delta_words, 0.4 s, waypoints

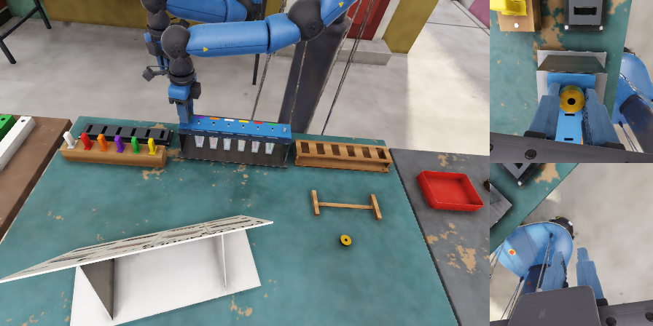R -216 531 790, 1 100 0, -84 0 55, 16. L -132 556 615, 0 100 0, 20 0 98, 28. Base. Camera 692, 6 78 62, 100 -8 0

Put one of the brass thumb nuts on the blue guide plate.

R right 0 L right 1 down 5 tipaway 0 open 17 B500500500
